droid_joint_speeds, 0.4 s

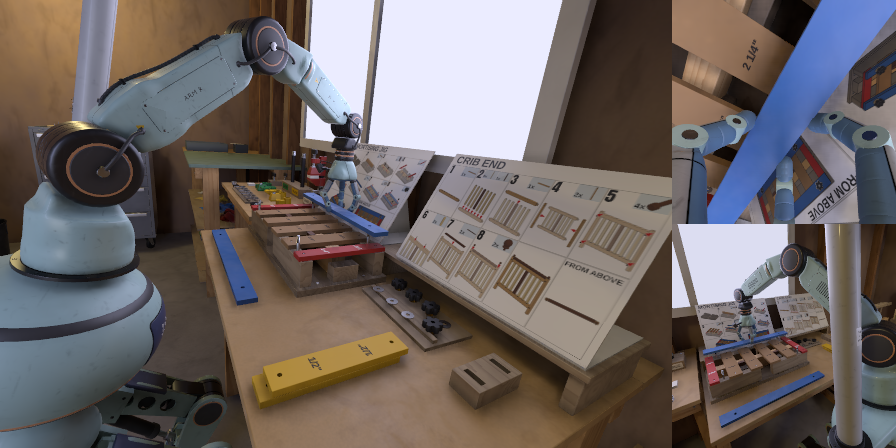R joints -22 35 72 -5 62 24, 538 222 121, 0 0 -100, 100 1 0, 54, tips 0 -38 147, 29 17 146, -29 17 146. Torso joints 158. Base. Camera 88 -610 340, 45 85 -28, 89 -45 8

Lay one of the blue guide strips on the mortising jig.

[0.00, 0.06, 0.04, -0.01, -0.10, 0.01, 0.72, 0.000, 0.000, 0.000, 0.000, 0.000, 0.000, 0.000, 0.000, 0.000, 0.000, 0.000, 0.000, 0.000]
